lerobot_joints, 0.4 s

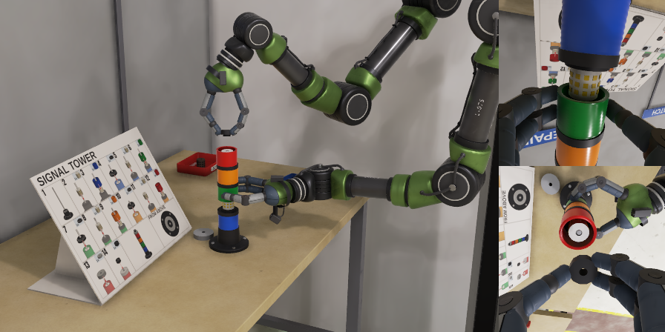R joints -25 40 93 -9 -94 -148, 645 59 305, -1 23 -97, -99 10 4, 19, tips 0 -19 144, 12 18 146, -12 16 146. L joints -34 3 83 -92 -66 6, 640 40 142, 99 -14 0, 14 99 -1, 42, tips 0 30 145, 12 -30 146, -12 -30 146. Torso joints 599. Base. Camera 714 1618 744, -7 -94 -32, -100 8 -1
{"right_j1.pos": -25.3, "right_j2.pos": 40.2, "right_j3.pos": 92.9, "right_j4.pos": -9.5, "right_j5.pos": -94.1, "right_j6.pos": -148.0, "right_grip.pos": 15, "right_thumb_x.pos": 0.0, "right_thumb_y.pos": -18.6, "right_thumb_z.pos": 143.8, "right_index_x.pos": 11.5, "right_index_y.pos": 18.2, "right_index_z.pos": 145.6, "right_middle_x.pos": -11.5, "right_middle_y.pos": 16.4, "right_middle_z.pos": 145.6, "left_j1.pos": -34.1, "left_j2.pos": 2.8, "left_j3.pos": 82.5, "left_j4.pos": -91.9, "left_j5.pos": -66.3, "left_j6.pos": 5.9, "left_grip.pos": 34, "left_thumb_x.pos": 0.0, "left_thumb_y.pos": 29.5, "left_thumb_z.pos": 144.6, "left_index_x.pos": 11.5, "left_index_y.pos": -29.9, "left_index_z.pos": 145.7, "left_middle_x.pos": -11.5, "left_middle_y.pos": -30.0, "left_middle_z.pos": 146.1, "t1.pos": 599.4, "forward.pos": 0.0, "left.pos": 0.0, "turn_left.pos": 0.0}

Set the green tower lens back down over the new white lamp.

{"right_j1.pos": -22.1, "right_j2.pos": 38.6, "right_j3.pos": 94.4, "right_j4.pos": -5.3, "right_j5.pos": -94.4, "right_j6.pos": -107.8, "right_grip.pos": 3, "right_thumb_x.pos": 0.0, "right_thumb_y.pos": 2.6, "right_thumb_z.pos": 134.6, "right_index_x.pos": 11.5, "right_index_y.pos": -3.5, "right_index_z.pos": 135.9, "right_middle_x.pos": -11.5, "right_middle_y.pos": -0.2, "right_middle_z.pos": 138.5, "left_j1.pos": -34.1, "left_j2.pos": 2.8, "left_j3.pos": 82.6, "left_j4.pos": -91.9, "left_j5.pos": -66.3, "left_j6.pos": 5.9, "left_grip.pos": 22, "left_thumb_x.pos": 0.0, "left_thumb_y.pos": 4.5, "left_thumb_z.pos": 135.6, "left_index_x.pos": 11.5, "left_index_y.pos": -9.1, "left_index_z.pos": 139.7, "left_middle_x.pos": -11.5, "left_middle_y.pos": -9.2, "left_middle_z.pos": 140.7, "t1.pos": 599.5, "forward.pos": 0.0, "left.pos": -0.1, "turn_left.pos": 0.0}
